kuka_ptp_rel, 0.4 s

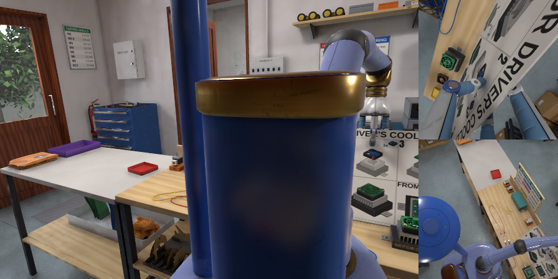R joints 4 48 -13 57 7 86 -14, 600 -108 232, -18 -1 -98, 98 -1 -18, 0, tips 0 -13 143, 5 0 145, -4 0 145. Torso joints 579. Base. Camera -402 -69 485, 84 49 -24, 49 -87 -6

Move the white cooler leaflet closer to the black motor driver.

PTP_REL {A1 0.37, A2 2.19, A3 0.18, A4 -3.40, A5 0.20, A6 1.19, A7 0.22}
GRIP(29.7)
